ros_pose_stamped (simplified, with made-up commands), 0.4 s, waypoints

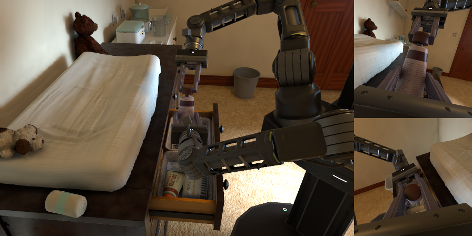R 303 -432 313, 63 54 -56, 63 -78 -4, 38. L 332 -406 226, -60 -79 -10, -79 61 -7, 61. Camera 852 166 746, -53 -63 -56, -77 64 0
right_pose: {position: {x: 0.3026, y: -0.4324, z: 0.3126}, orientation: {x: -0.834, y: -0.285, z: -0.438, w: 0.176}}
right_gripper: {position: 0.0380}
left_pose: {position: {x: 0.3319, y: -0.4055, z: 0.2259}, orientation: {x: 0.306, y: -0.675, z: 0.320, w: 0.590}}
left_gripper: {position: 0.0607}

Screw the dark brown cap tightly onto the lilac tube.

right_pose: {position: {x: 0.3037, y: -0.4313, z: 0.3088}, orientation: {x: -0.834, y: -0.285, z: -0.438, w: 0.175}}
right_gripper: {position: 0.0343}
left_pose: {position: {x: 0.3318, y: -0.4055, z: 0.2263}, orientation: {x: 0.306, y: -0.674, z: 0.321, w: 0.591}}
left_gripper: {position: 0.0580}
